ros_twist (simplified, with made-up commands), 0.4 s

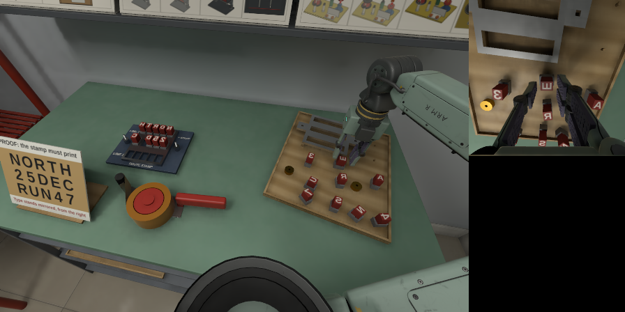R 696 -211 866, 0 0 -100, -11 -99 0, 34. Base. Head 12 49. Camera 232 16 1335, 64 14 -76, 21 -98 0

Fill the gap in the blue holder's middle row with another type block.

twist: {linear: {x: 0.000, y: 0.000, z: -0.038}, angular: {x: 0.00, y: 0.00, z: 0.00}}
gripper: {position: 0.034}
cmd_vel: {linear: {x: 0.000, y: 0.000}, angular: {z: 0.000}}
head: {pan: 0.00, tilt: 0.00}
